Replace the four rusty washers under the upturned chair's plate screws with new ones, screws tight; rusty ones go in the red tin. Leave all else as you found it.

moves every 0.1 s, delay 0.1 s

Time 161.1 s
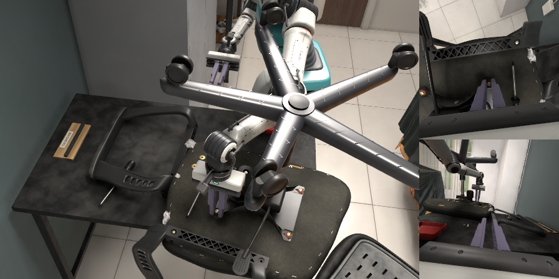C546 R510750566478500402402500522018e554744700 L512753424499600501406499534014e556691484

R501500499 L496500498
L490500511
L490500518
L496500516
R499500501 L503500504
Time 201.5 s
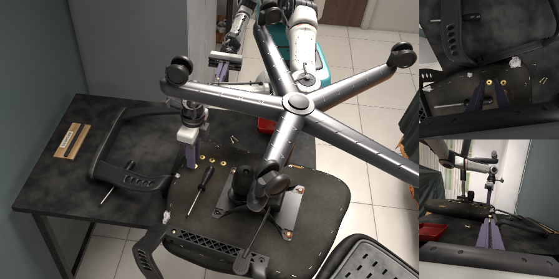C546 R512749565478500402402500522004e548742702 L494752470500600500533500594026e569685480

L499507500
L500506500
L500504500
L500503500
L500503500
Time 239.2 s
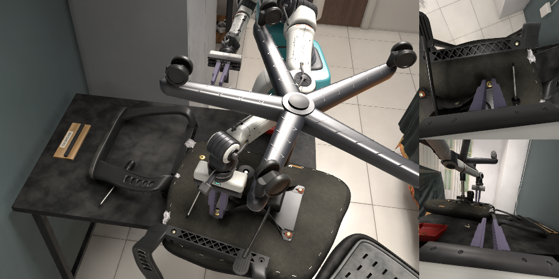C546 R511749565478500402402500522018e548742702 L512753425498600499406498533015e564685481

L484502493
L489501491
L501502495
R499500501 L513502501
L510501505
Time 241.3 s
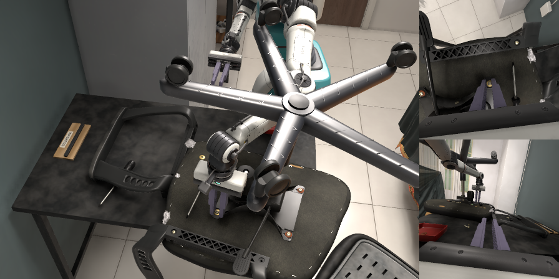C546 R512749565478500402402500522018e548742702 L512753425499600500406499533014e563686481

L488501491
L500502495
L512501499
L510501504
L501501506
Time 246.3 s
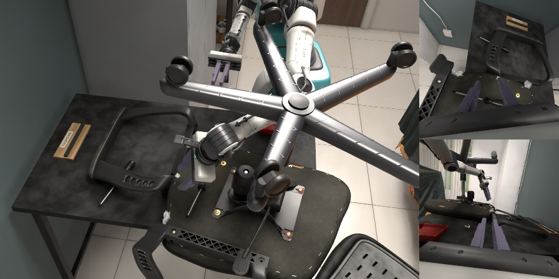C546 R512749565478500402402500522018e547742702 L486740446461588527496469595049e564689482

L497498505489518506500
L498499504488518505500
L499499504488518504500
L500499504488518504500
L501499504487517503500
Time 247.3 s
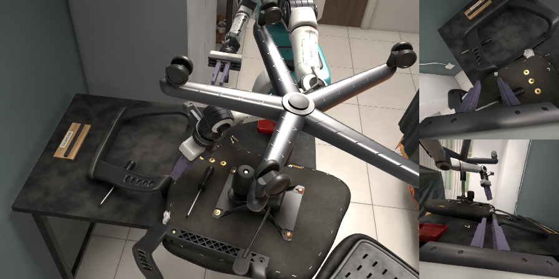C546 R512749565478500402402500522018e547742702 L486739451463592511562515577049e574689481

L507500502486517498500
L507500502485516497500
L507501502485516496500
L508501502486516495500
L509501501486515495500
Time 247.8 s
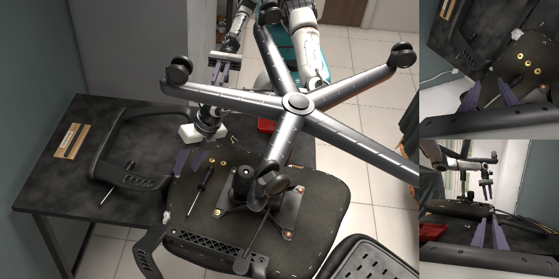C546 R512749565478500402402500522018e547742702 L489739452470595493585530544049e579692482

L509501501485515495500
L510502501485515494500
L510502500486515493500
L510502500486515493500
L510501500485514492500
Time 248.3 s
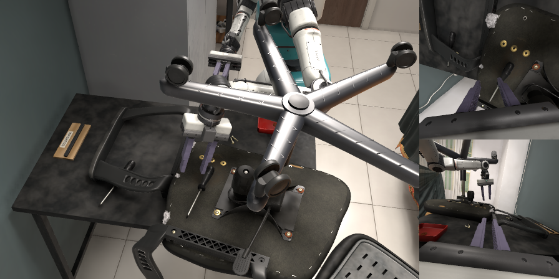C546 R512749565478500402402500522018e547742702 L494740452476594476595528513049e582694483

L511502499485514492500
L511502499486514492500
L511503499486514491500
L511503498486513491500
L509503498488510493500
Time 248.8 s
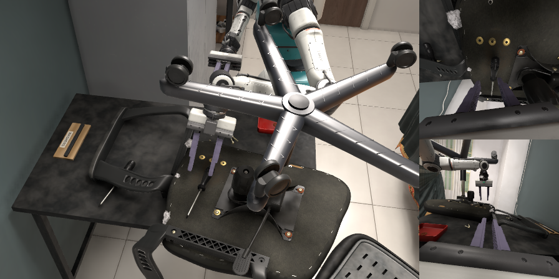C546 R512749565478500402402500522018e547742702 L500741452481588456597511480049e587695484

L506503499491507495500
L503502500496504498500
Le502497500
L500500500500500500500
hold
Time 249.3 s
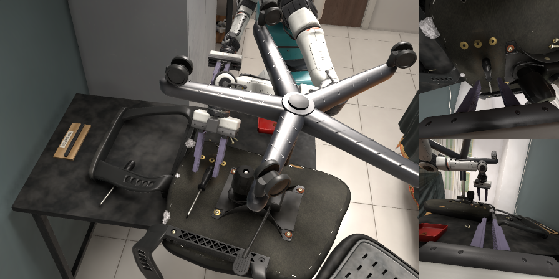C546 R512749565478500402402500522018e548742702 L503742452482583447595500467049e590694484

L500500500
Le498513504
Le496525508
L500500499e495528510
Le493530512
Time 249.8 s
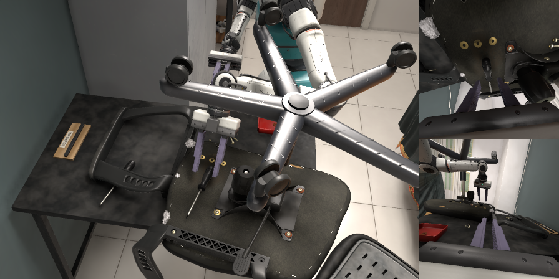C546 R512749565478500402402500522018e548742702 L503742451482583447595500468049e589703487

Le491532515
Le489531516
Le487530517
Le485529519
Le485525518
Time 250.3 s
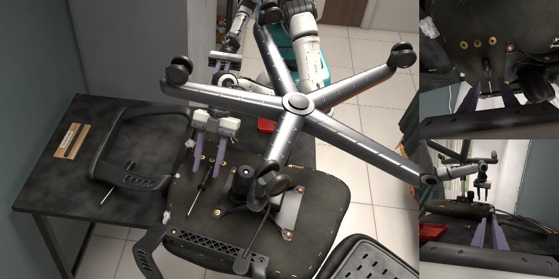C546 R512749565478500402402500522018e547742702 L503742451482583447595500468049e582719496

hold
L500500500
hold
hold
L498507497504500498486
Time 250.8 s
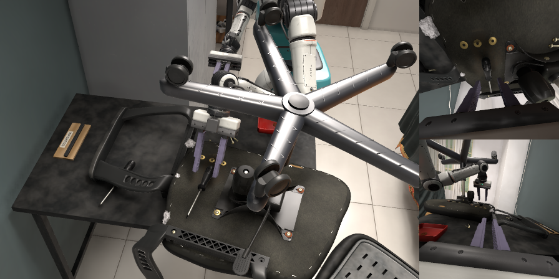C546 R512749565478500402402500522018e547742702 L503742451482583447595500468049e580723498

L497513493508501497500
L496517490510502496500e489497497
L496520489510502496500
L497519492508501497500
L498516495506500498500
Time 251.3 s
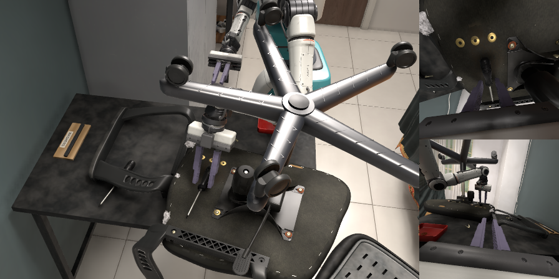C546 R512749565478500402402500522018e548742702 L501751447487592462594499465035e574720496

L499509497
hold
L500502499
hold
L500502499500500500464
hold
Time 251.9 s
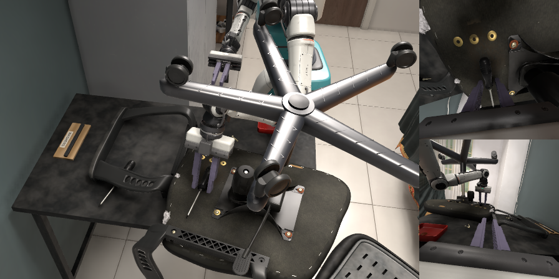C546 R512749565478500402402500522018e548742702 L501753446487593465594500465035e574720496

hold
L500502499499500500500
hold
hold
hold
hold
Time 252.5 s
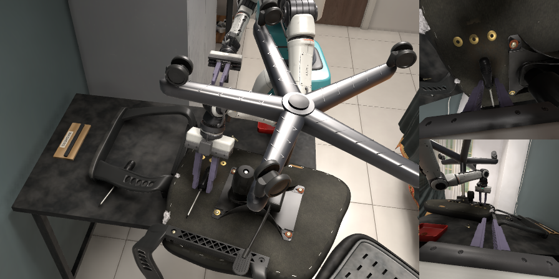C546 R512749565478500402402500522018e548742702 L501753446487593465594500465021e574720496

hold
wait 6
L501500499
L501498499
L501493500
R500500501 L499488500499499501500
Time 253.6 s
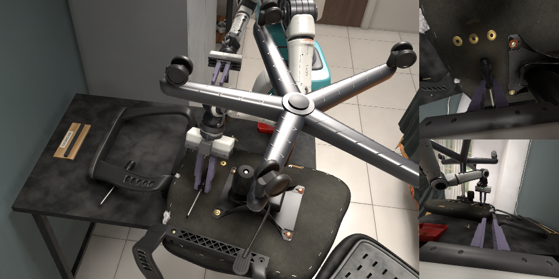C546 R512749564478500402402500522018e547742702 L501752446487593465594500465021e574720496

L499482493497493506500
L500478486495486512500
L499479484494482517500
L497481484493479519500e499516514
L495483485494477520500
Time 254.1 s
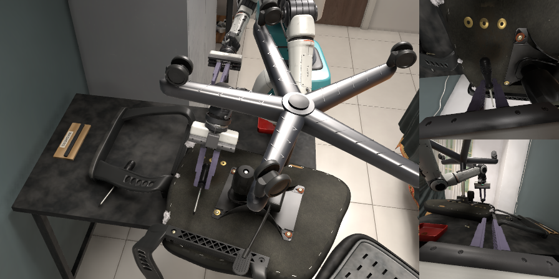C546 R512749565478500402402500522018e548742702 L501743440478586454598517486021e574722497

L493485486496477520500
R501500499 L494487487497478520500
L494489489497478520500
R500500500 L494489490498477521500
L495490491499477521500
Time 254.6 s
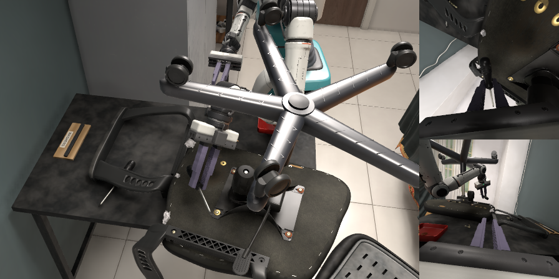C546 R512749565478500402402500522018e548742702 L497735433471571435578557527021e569731507

L496490492499477521500e481512519
L496490493499478521500e479511520
L497491493499478520500
L498491493499477520500
L499491494499477521500
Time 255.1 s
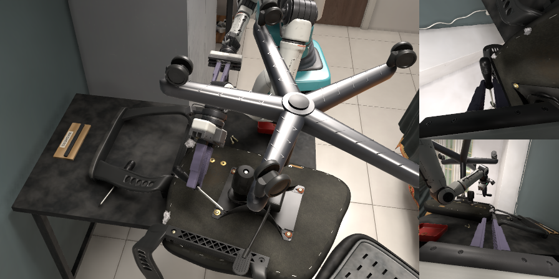C546 R512749565478500402402500522018e548742702 L495729428477559422532580551021e557736517

L500491495498477521500
L501491496498477520500
L502491496498478520500
L503492496497478520500
L504493497496477520500
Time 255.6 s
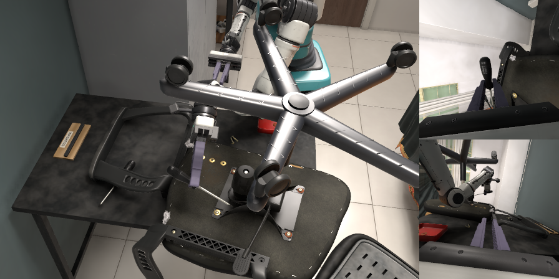C546 R512749565478500402402500522018e548742702 L496725426492549413477584549021e545737526

L504493498496477520500
L505492498496477520500
L506493499495477520500
L507494499494477519500
L508495499493476519500
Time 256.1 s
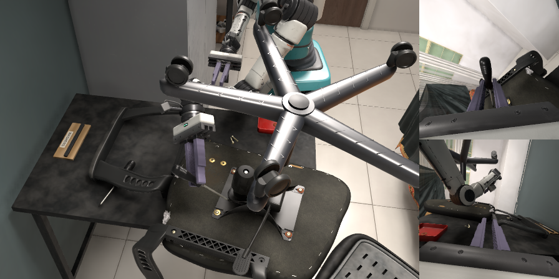C546 R512749565478500402402500522018e548742702 L499721425515541410431570520021e533733532

L508496500492476519500
L508497501492477518500
L509498501492476517500
L509498501491476517500
L509499502490476517500
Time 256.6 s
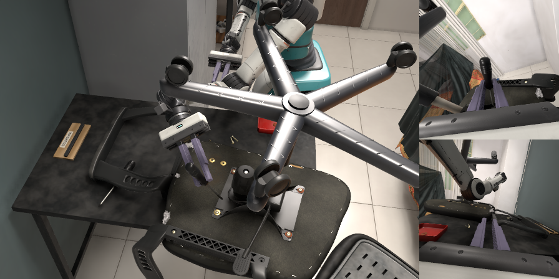C546 R512749565478500402402500522018e548742702 L503720425540537416413545479021e525727531

L509501503490476516500
L509503503490476515500
L509503503489475514500
L508504504489476513500
L506505504491480511500
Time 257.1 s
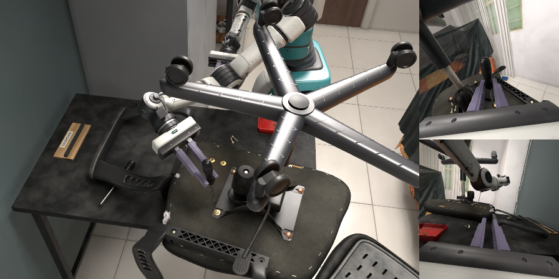C546 R512749565478500402402500522018e548742702 L509721427568536436429509430021e516710522

L504504502494486508500
L502503501497493504500
hold
hold
L500500500500500500500
hold
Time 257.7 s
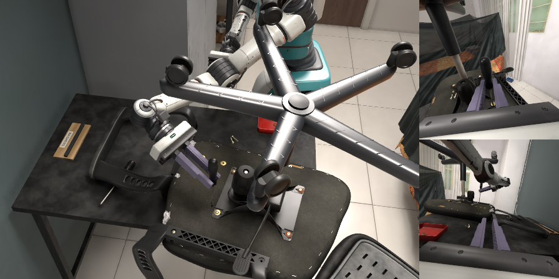C546 R512749565478500402402500522018e548742702 L510722428574537443439500421021e515703518

hold
L504499497
L508499494500500501500
L508501494
L505502495
L504503496
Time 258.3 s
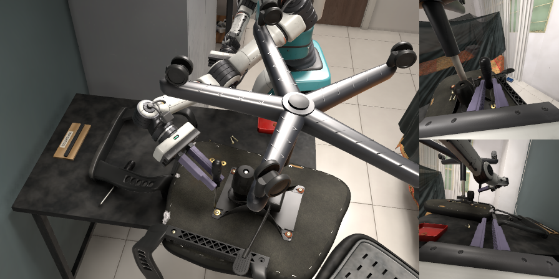C546 R512749565478500402402500522018e548742702 L513722426573538443439500421021e516705517

L504503497
L503503498
L503502498
L502503499
L500504499
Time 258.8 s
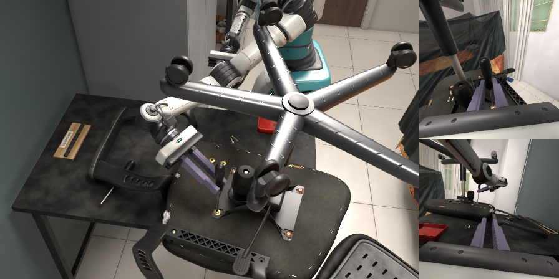C546 R512749565478500402402500522018e548742702 L514724424573538443439500421021e517705516

L500504500
L500504499500500500500
hold
hold
L500505500
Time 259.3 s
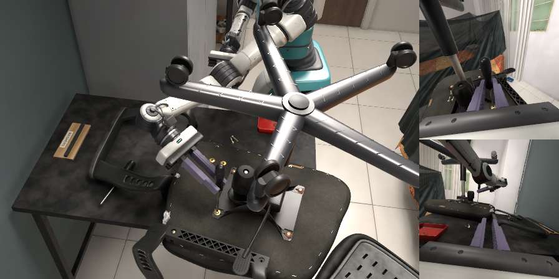C546 R512749565478500402402500522018e548742702 L514724424573538443439500421021e517705516

L500508500501500501500
L500511500502501501500
L499511499502507501500
L498512499502513501500
L498512499502516500500
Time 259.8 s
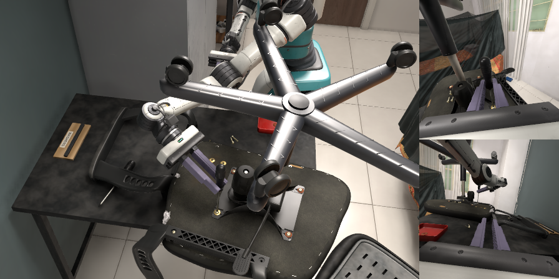C546 R512749565478500402402500522018e548742702 L514724424571539441436499423021e518708518

L497512499502517500500
L497512500502518500500
L497512500502518500500
L497513499503517500500
L497513499503517499500
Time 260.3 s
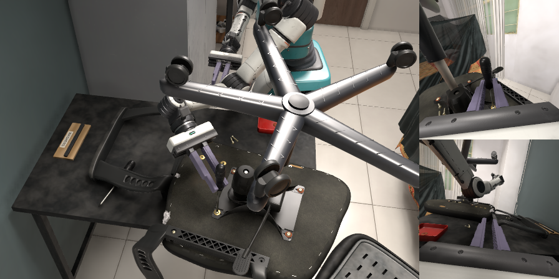C546 R512749565478500402402500522018e548742702 L514724424549538422416498446021e526726529

L497513499503518499500
L498514499503519499500
L498514499503519499500
L498514500503518499500
L498514500503515498500
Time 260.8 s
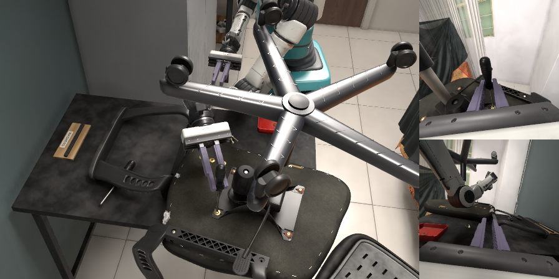C546 R512749565478500402402500522018e548742702 L513724424520537410403498477021e539738537

L498514500503512498500
L498514500504511498500
L498515500504511498500
L498515500503508498500
hold
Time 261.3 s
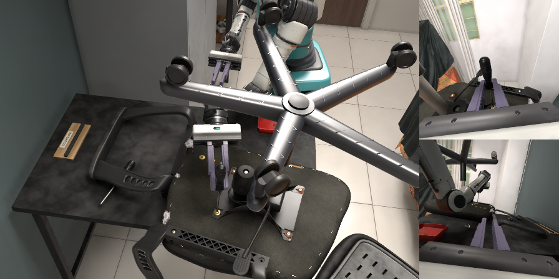C546 R512749565478500402402500522018e548742702 L513724424504537407400499495021e545741538

hold
hold
L498515500504505499500
L498515500504508498500
L498515500504509498500
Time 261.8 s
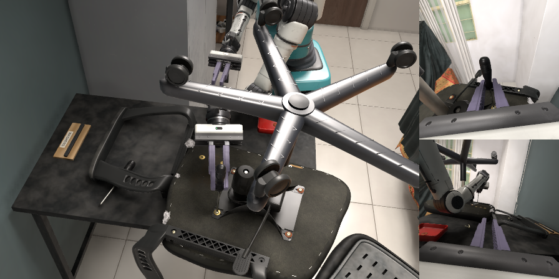C546 R512749565478500402402500522018e548742702 L513724424500537407400499499021e547742538

L497515501504508498500
L498515500504506498500
hold
hold
hold
L498504501
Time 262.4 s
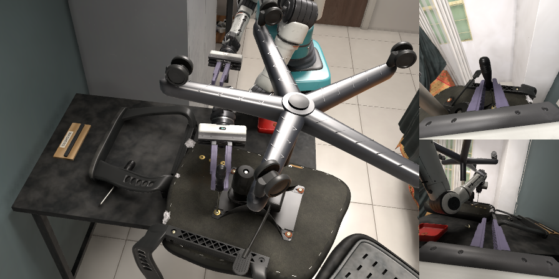C546 R512749565478500402402500522018e548742702 L513724423496537407400499504021e549742537

L499493503
L502487512503497499500
L507484524501489499500
L508486533501485500500
L511486537501483501500
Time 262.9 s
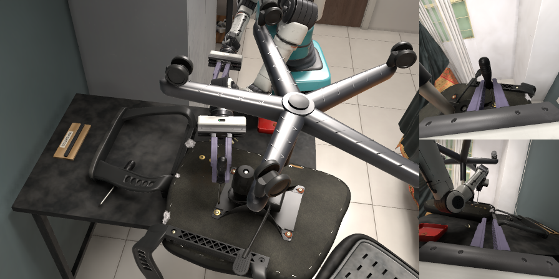C546 R512749565478500402402500522018e548742702 L514719431504541409400501496021e542740540

L515486538500481502500e482494517
L517488537500481502500
L520491533500481501500
L523492530499481500500
L527493525498481499500
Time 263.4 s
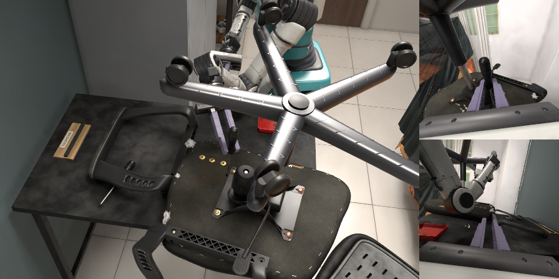C546 R512749565478500402402500522018e548742702 L522713449530542414406498466021e535738547

L530494520498482498500
L527495513498486496500
L521496507498490496500
L512498503
hold
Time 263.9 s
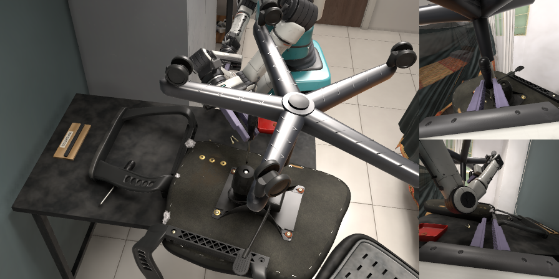C546 R512749565478500402402500522018e548742702 L536710458556537426420500440021e534738549

L501500500500499500500
L500500500
L500500500500500500500
B500500499
B496500494
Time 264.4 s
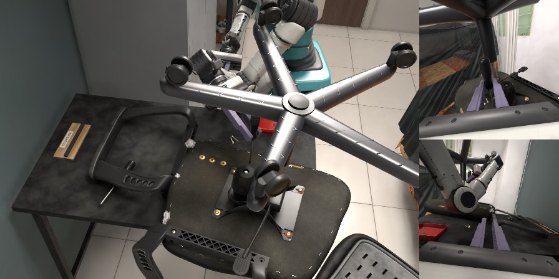C546 R512749565478500402402500522018e548742702 L537710459557537426420500439021e534738549

B490500485
B482500474
L500499501 B474501463
L499499501 B467502454
B462502445
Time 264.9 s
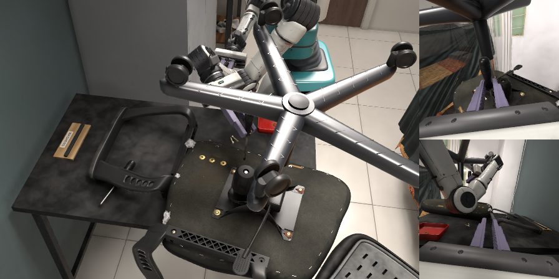C546 R516749572469500405405500531018e569742706 L531710464549537421415501447021e537738555

R500500501 L500500500 B457502438
L500500500500501500500 B453503432
L500500500 B450503428
B448504425
B447504423
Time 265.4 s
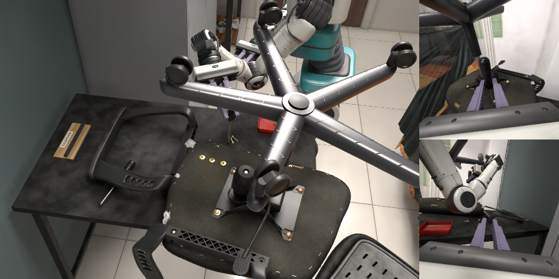C546 R530749587449500414414500551018e607742706 L520710478530537412405501468021e546738565

B446504422
B447504424
B450503428
B454503432
B457503438
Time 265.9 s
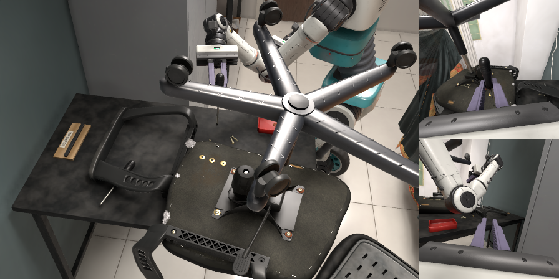C546 R555749601424500435435500576018e670742688 L511710502500537407400501500021e564738576

B462502445
L500500499 B468501454
B475501463
B482501473
R499500499 L500501499 B489500484
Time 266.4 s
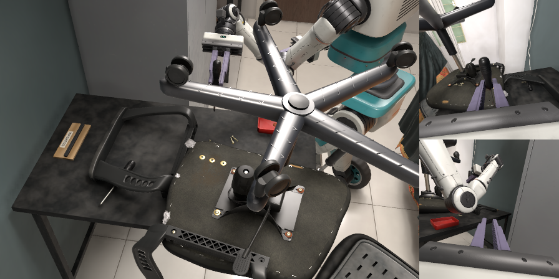C546 R570749606414500450450500586018e697742672 L509710516483537409402501518021e574738579

L500500499500499500500
L500500499 B500500508
B500500521
R500500499 B500500534
L501499499 B500500546
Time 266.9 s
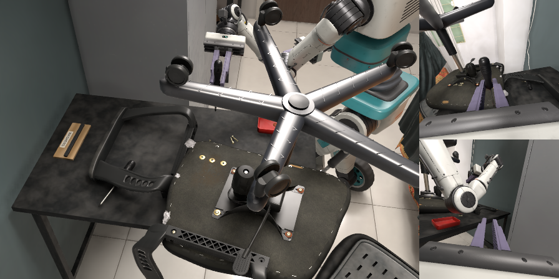C546 R571749602415500448448500585018e693742673 L512710511486537408401501515021e575738574

L500500499 B500500556
B499500564
R500500499 L501500499 B499500570
B500500573
B500500573
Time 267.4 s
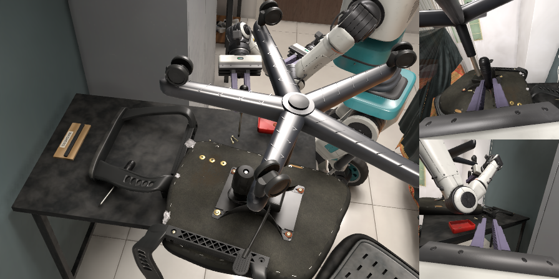C546 R570749581430500429429500570018e671742679 L535710478508537407400500491021e581738554

B500500571
B500500566
B500500559
B500500549
B500500538
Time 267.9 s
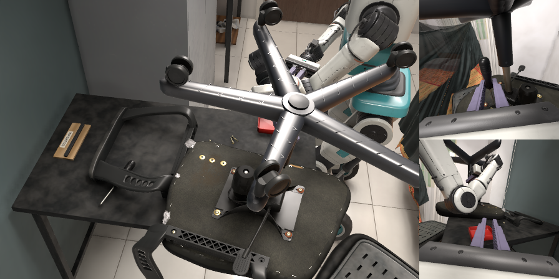C546 R575749559450500414414500550018e649742679 L567710450531537412406501467021e592738536

L499499501 B500500526
R500500501 B500500512
L499500501
R500500501 L499500501
hold
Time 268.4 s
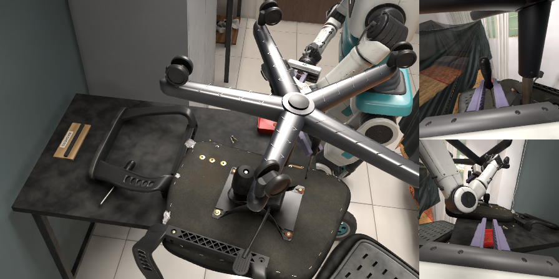C546 R577749554455500411411500545018e645742679 L575710445537537415408500461021e594738533

hold
L498503493500506500500
L495506486499512501500
L494508482499516501500
L492508482499518500500
